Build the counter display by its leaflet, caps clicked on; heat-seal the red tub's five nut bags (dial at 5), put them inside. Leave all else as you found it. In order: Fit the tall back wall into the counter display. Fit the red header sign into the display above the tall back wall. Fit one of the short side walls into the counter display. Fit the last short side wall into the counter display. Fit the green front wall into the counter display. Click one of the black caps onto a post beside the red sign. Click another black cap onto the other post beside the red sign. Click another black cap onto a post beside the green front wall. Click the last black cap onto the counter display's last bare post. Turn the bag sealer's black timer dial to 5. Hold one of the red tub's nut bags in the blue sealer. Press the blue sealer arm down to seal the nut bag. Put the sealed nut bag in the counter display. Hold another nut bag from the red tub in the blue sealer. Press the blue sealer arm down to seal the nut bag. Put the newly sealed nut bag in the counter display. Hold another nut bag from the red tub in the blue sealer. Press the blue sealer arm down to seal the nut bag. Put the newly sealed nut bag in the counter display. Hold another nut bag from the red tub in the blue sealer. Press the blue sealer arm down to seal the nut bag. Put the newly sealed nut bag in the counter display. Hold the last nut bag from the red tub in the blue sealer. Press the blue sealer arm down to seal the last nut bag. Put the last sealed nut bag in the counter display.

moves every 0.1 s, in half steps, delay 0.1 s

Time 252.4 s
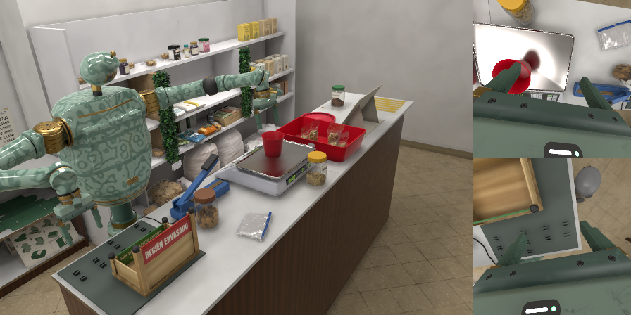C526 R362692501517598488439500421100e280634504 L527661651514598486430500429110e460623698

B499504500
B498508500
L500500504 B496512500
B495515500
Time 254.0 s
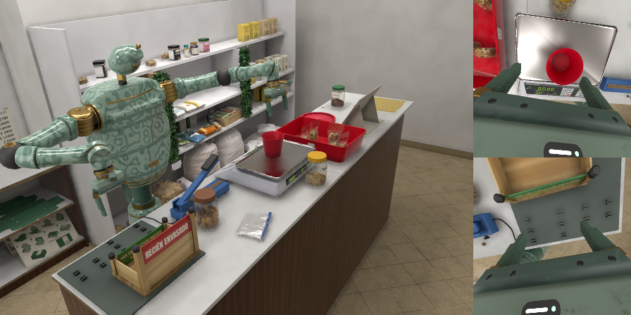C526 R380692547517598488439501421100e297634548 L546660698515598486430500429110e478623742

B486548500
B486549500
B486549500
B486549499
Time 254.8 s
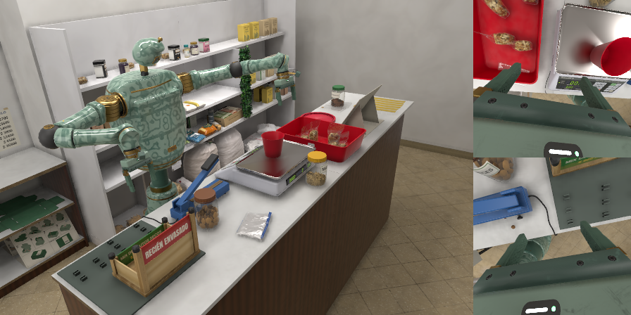C526 R395692585517598488439500421100e313634588 L561661734514598486430500429110e494623781

B487545500
B488543500
B488541500
B489539500
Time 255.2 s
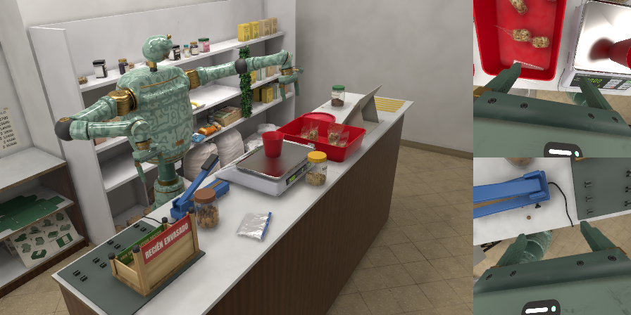C526 R402692602517598488439500421100e320634605 L568661752514598486430500429110e501623799

B490537499
B490534499
B491531500
B492527500
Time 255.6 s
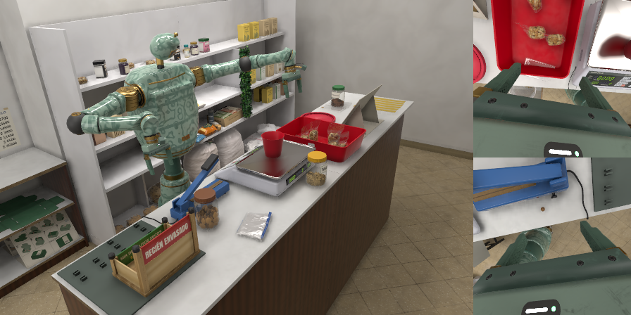C526 R408692618517598488439500421100e326634620 L574661768514598485430500429110e507623813

B493524500
B494521500
B495517500
B496513500
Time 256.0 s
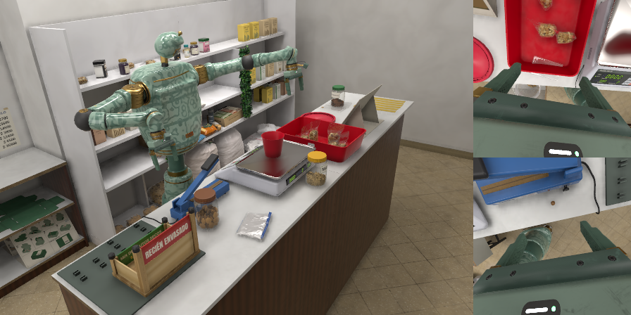C526 R411692625517598488439500421100e329634628 L577661775514598485430500429110e510623821

B498509500
B499506500
hold
hold
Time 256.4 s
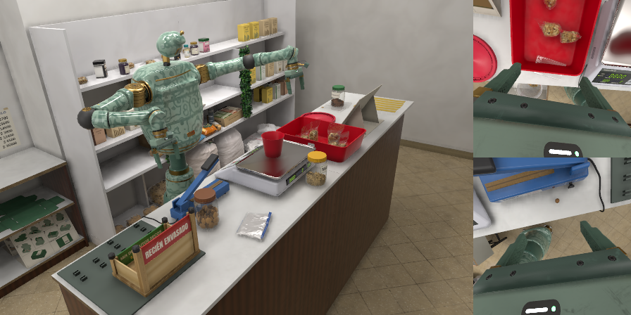C526 R412692628517598488439500421100e330634631 L578661777514598486430500429110e511623824

hold
R500514492490498501493 L497504518502510500495
R503532482480496505481 L496508536504520500487
R505546476470496506500 L495514554506528502500
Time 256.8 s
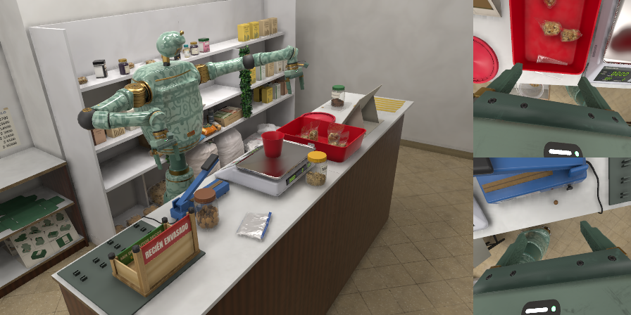C526 R413695626515597481440494420081e332635630 L577661781513598486425501434097e511624826

R506552470465494508489 L494516562508532502491
R506554468463494508500 L494516566508534502500
R506554466461494508489 L492516566508536502492
R508554468462494506500 L494516568508536502500
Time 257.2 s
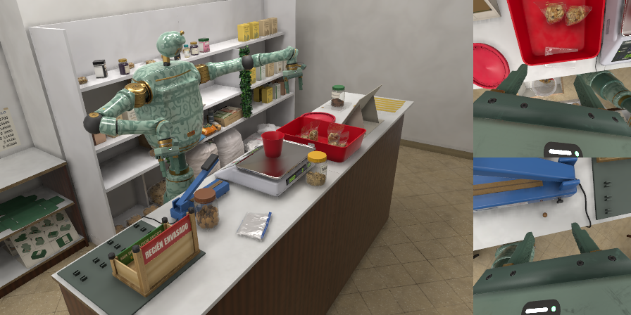C526 R414708618511588454445467423059e338641628 L576666796508599489409502458080e508626832

R508554468462494506489 L494516568508536502492
R506554470461494508500 L494518568510536503500
R506554470461494508489 L494518566510534503492
R508552470461492508500 L494516566508534502500
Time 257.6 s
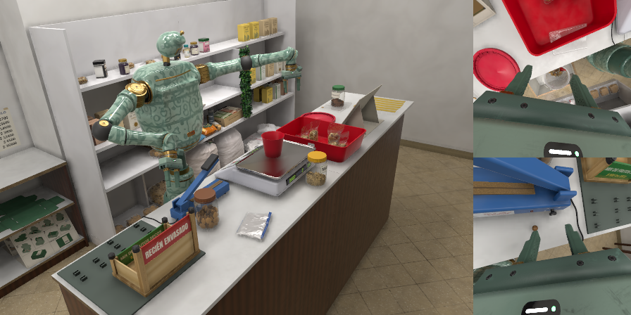C526 R416718612509576435450447431037e346650628 L575669808504600493402502480064e506628836

R508550470461492508495 L494516566508536502492
R505542476470494506500 L494516566508536502500
R503530484478496505500e528524504 L494516564508534502496
R500514492488498501500 L495512552508526500500
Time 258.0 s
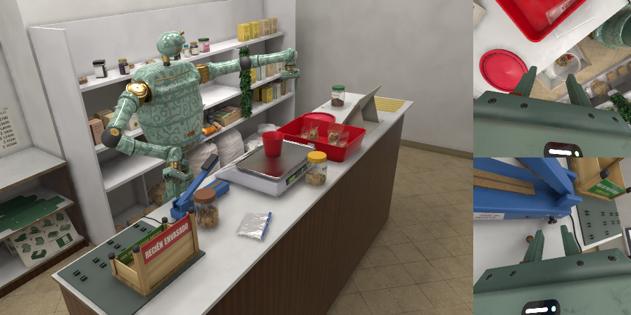C526 R417728607509560421456431443032e353658629 L574672822500600498400501506052e504629840

L496508538506518500500
L497504520502510500500
hold
L500498500
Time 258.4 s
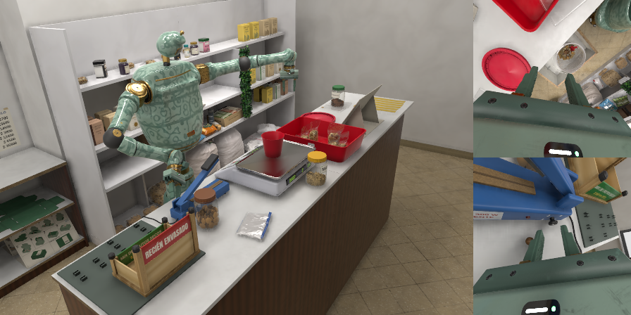C526 R417728607510558419456430444032e353658629 L573674827500600500401500515052e503629841

hold
R500502498
R499508486
R500514472
R502518468
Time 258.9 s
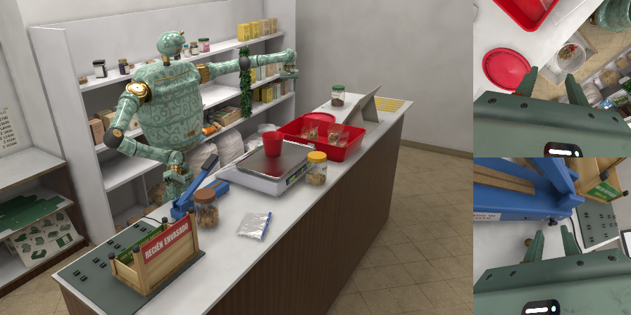C526 R417730604510558419456430444032e354658629 L573673827500600500401500515052e503629841

R502518472
R501516476
R501512480
R501506488
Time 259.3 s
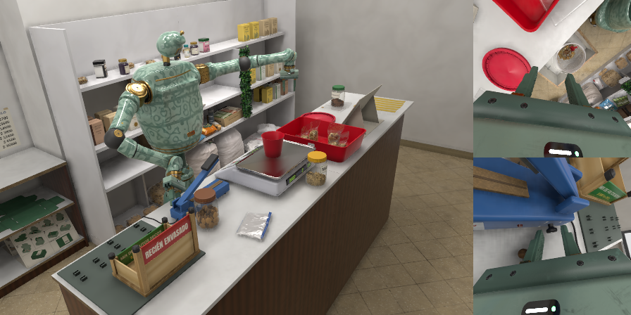C526 R418733598510558419456430444032e355659629 L573673827500600500401500515052e503629841

R500502496
hold
R500500502500500500483
hold
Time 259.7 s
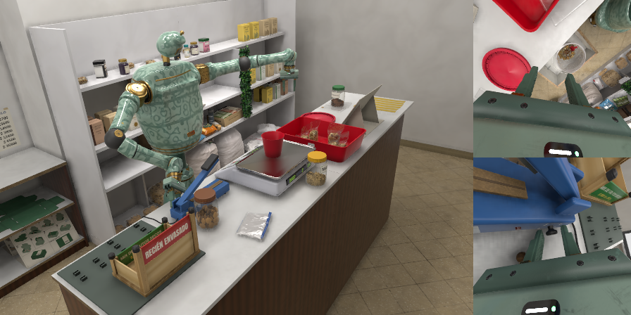C526 R418734598510558419456430444021e355659629 L573673827500600500401500515052e503629841

hold
hold
R498498500500500500493
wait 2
R500500500508500494500
R500500502517500487500
R500500502523500481500
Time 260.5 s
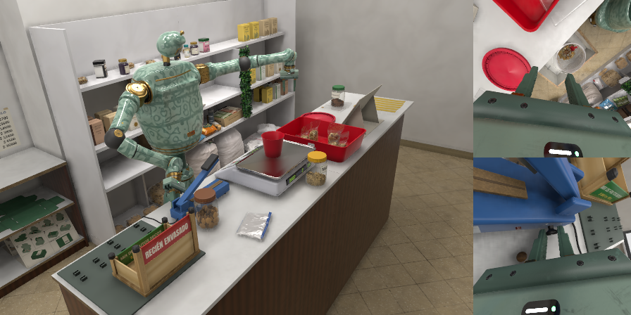C526 R418734598512561422454434441021e353657628 L573674827500600500401500515052e503629841

R500500502527500478500
R500500502529500476500
R500500500529502476500
R500500500529502476500
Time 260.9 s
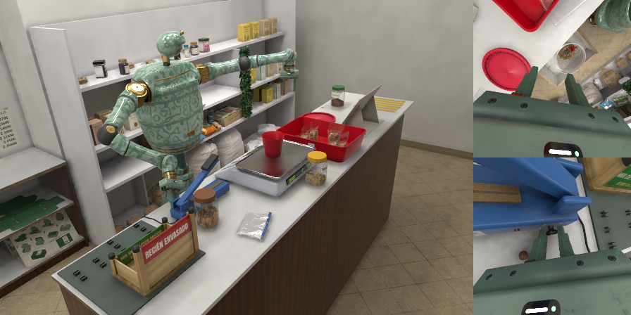C526 R418734599523573436445455429021e345651628 L573673827500600500401500515052e503629841

R498500500529502476500
R498500500529500478500
R498500500529500478500
R498500500529502478500
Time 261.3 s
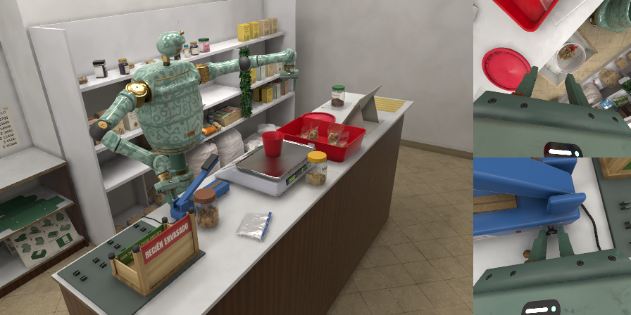C526 R418734599536581453440482422021e338647629 L573674827500600500401500515052e503629841

R498500502529502478500
R498502502529502476500
R498502502529502478500
R498502502527502482500
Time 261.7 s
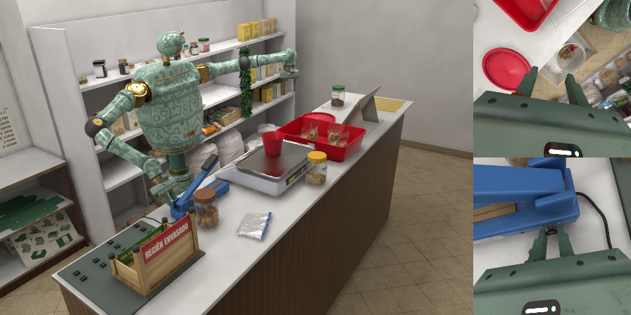C526 R419734599551581471439510422021e335644630 L573673827500600500401500515052e503629841

R498502504523500483500e506484494
R498502504521500485500
R498502504517500487500
R498502502515500491500
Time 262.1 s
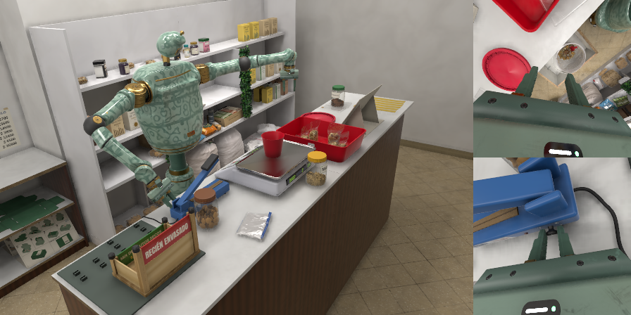C526 R419734599561578484441531425021e336641629 L573673827500600500401500515052e503629841

R496502502513500491500
R496502502513500491500
R496502502517500489500
R498502502523500483500
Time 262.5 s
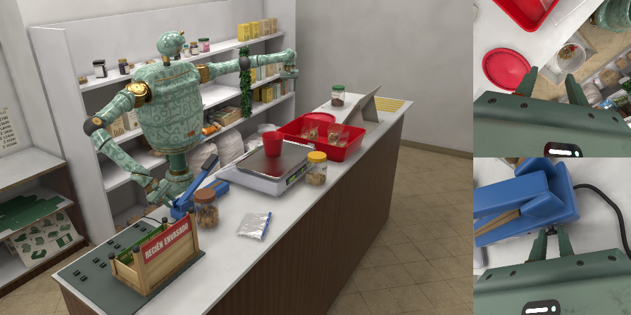C526 R419734599567574492444542429021e334646631 L573674827500600500401500515052e503629841

R498500502527500478500e493542514
R500500502529500476500e495554518
R500500500525500479500
R500500500519500485500
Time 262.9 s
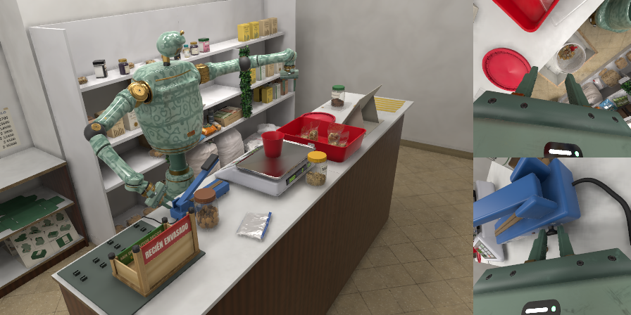C526 R419733600578562506453565440021e332656634 L573673827500600500401500515052e503629841

R500500500513500491511
hold
hold
R498500500
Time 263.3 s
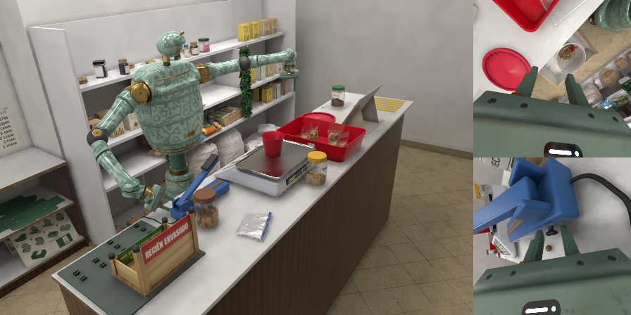C526 R419733600582557511457572445032e333660636 L573673827500600500401500515052e503629841

R488492499
R472480496
R462472496
R460472496
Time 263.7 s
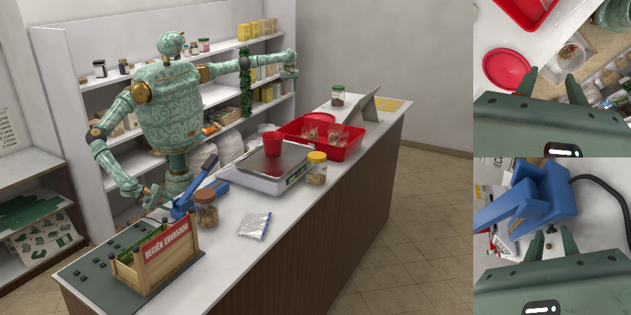C526 R415731599581557510457572445032e328657637 L573674827500600500401500515052e503629841

R472480496
R488490499
hold
hold
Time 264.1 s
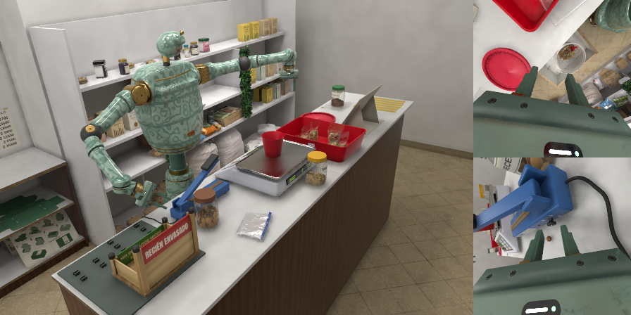C526 R410728599581557511457572445032e326655638 L573673827500600500401500515052e503629841

hold
R494470506
R489442511500500500503
R497432524498498498500
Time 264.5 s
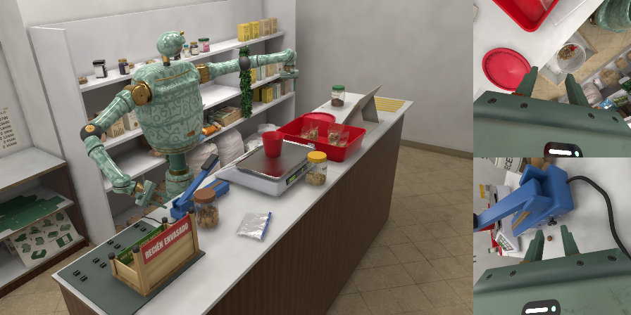C526 R410724599582557510457572445033e323650638 L573673827500600500401500515052e503629841

R508436537496494496500
R521444551493488490506e471480516
R532454566489480481500e472520526
R540462574485476477506e474554537
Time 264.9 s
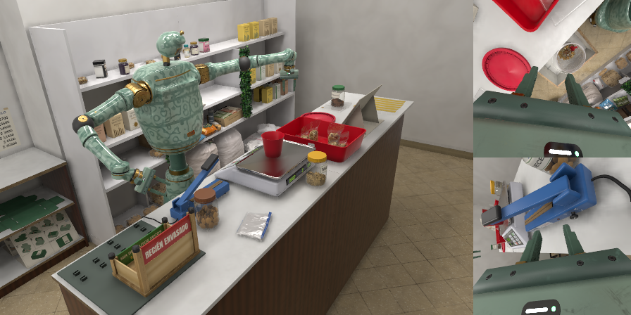C526 R413710609584552514466571438041e317646641 L573674827500600500401500515052e503629841

R545464581483476475500e482574541
R549466585483476475506e489582543
R551466585481476475500e500576538
R551468585481476475507
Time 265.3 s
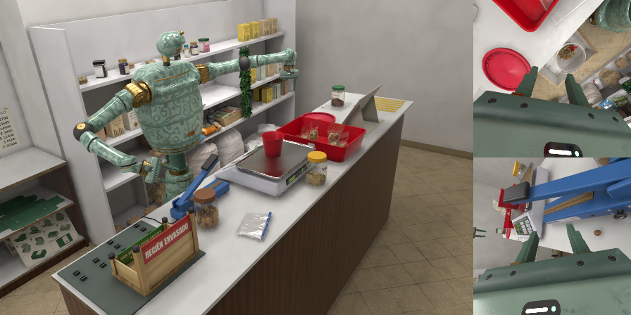C526 R422704624589540522488567427053e314662649 L573673827500600500401500515052e503629841

R549468585483476475500
R549468587483476475506
R549468587483476477500
R549468587483476477506
